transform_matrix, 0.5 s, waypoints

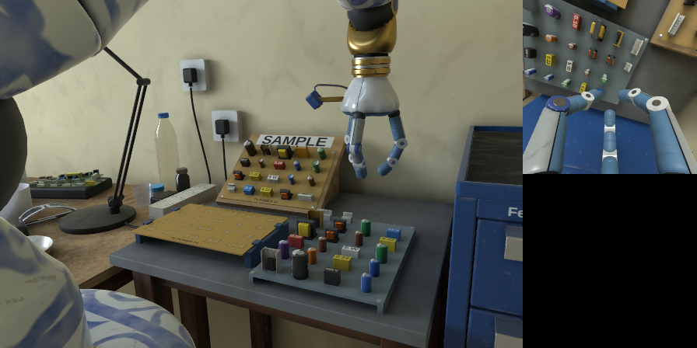R 635 -79 118, -1 0 -100, 99 -17 -1, 30, tips 0 -24 147, 20 11 147, -20 11 147. Base. Camera -13 -245 277, 84 49 -24, 49 -87 -5
matrix: 0.166 0.986 -0.006 0.635 0.986 -0.166 0.005 -0.079 0.004 -0.007 -1.000 0.118; gripper: 0.030; thumb: 0.000 -0.024 0.147; index: 0.020 0.011 0.147; middle: -0.020 0.011 0.147
base: 0.000 0.000 0.000

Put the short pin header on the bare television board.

matrix: 0.487 0.874 -0.001 0.664 0.874 -0.487 0.009 -0.040 0.007 -0.005 -1.000 0.078
